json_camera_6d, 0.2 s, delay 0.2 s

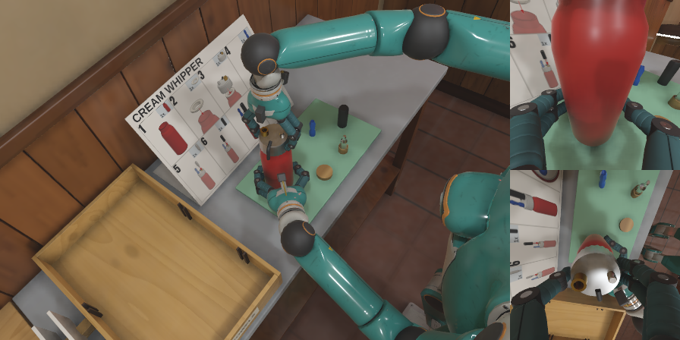R 41 -74 867, 13 54 83, 90 29 -32, 60, tips 0 -39 145, 12 38 147, -12 38 147. L 60 1 977, -12 -60 79, 98 -21 -1, 69, tips 0 43 145, 12 -43 147, -12 -44 146. Base. Camera 892, -12 -53 -84
{"right": {"position": [0.041, -0.074, 0.867], "rotation": [0.411, -0.793, 0.449, 0.903, 0.285, -0.322], "gripper": 0.060, "thumb": [0.000, -0.039, 0.145], "index": [0.012, 0.038, 0.147], "middle": [-0.012, 0.038, 0.147]}, "left": {"position": [0.060, 0.001, 0.977], "rotation": [-0.176, -0.774, -0.608, 0.977, -0.214, -0.010], "gripper": 0.069, "thumb": [0.000, 0.043, 0.145], "index": [0.012, -0.043, 0.147], "middle": [-0.012, -0.044, 0.146]}, "base": [0.000, 0.000, 0.000]}

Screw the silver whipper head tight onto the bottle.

{"right": {"position": [0.041, -0.074, 0.867], "rotation": [0.955, -0.292, 0.042, 0.266, 0.791, -0.551], "gripper": 0.045, "thumb": [0.000, -0.025, 0.143], "index": [0.012, 0.026, 0.145], "middle": [-0.012, 0.025, 0.145]}, "left": {"position": [0.060, 0.001, 0.977], "rotation": [-0.176, -0.774, -0.608, 0.977, -0.215, -0.010], "gripper": 0.054, "thumb": [0.000, 0.011, 0.138], "index": [0.012, -0.017, 0.142], "middle": [-0.012, -0.018, 0.143]}, "base": [0.000, 0.000, 0.000]}
